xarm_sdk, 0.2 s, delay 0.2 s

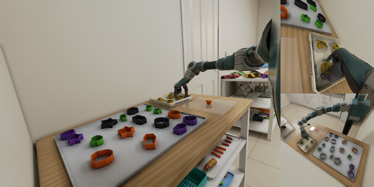R 531 -553 888, 0 0 -100, 81 59 0, 31, tips 15 14 125, 15 75 126, 7 45 65, -10 42 57, -22 41 52. Base. Camera 128 314 1147, 65 -73 -21, -75 -65 -12
arm.set_servo_cartesian([531.2, -553.4, 887.9, 179.8, -0.1, 126.0])
arm.set_gripper_position(272)
arm.move_thumb(14.6, 14.2, 124.7)
arm.move_index(14.6, 75.3, 125.7)
arm.move_middle(6.7, 44.5, 64.5)
arm.move_ring(-10.4, 41.8, 56.9)
arm.move_little(-22.3, 41.2, 51.9)
base.move(0.0, 0.0, 0.0)

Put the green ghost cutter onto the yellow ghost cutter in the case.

arm.set_servo_cartesian([533.6, -547.3, 921.2, 179.9, -0.2, 127.0])
arm.set_gripper_position(434)
arm.move_thumb(14.6, 2.5, 124.7)
arm.move_index(14.6, 90.1, 125.7)
arm.move_middle(6.7, 44.0, 73.0)
arm.move_ring(-10.3, 40.7, 63.7)
arm.move_little(-21.3, 39.7, 56.9)
base.move(0.0, 0.1, 0.0)
